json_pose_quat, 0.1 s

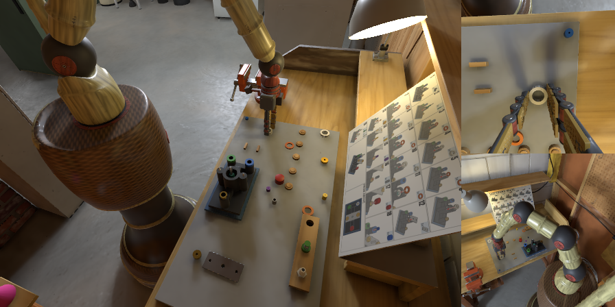R 592 -96 823, 0 0 -100, 64 77 0, 32. Base. Camera 244 -775 1522, 17 65 -74, 94 -34 -8
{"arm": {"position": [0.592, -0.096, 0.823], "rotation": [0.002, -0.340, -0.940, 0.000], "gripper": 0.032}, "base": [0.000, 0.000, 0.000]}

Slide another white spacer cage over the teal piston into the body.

{"arm": {"position": [0.592, -0.096, 0.828], "gripper": 0.023}}
